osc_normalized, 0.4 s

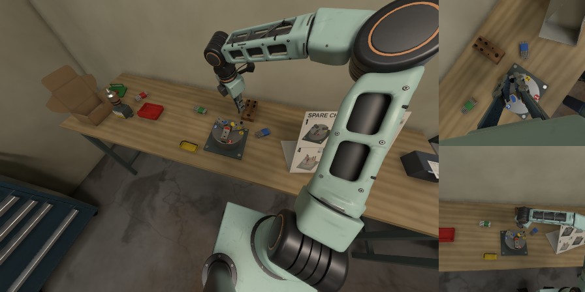R 509 226 1061, 31 -26 -92, -64 -77 0, 12. Base. Camera -13 156 1517, 52 17 -84, 31 -95 0

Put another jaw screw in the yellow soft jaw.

[-0.141, 0.016, -0.201, -0.021, -0.042, -0.231, 1.00, 0.000, 0.000, 0.000]
